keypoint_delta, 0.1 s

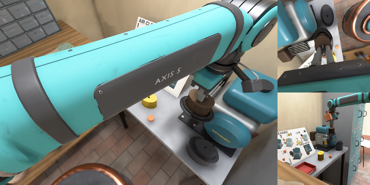R 169 362 246, 0 100 0, -77 0 -64, 14. Camera 1363, -7 80 59, 100 8 0

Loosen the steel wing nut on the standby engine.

R500500501491501496506501503
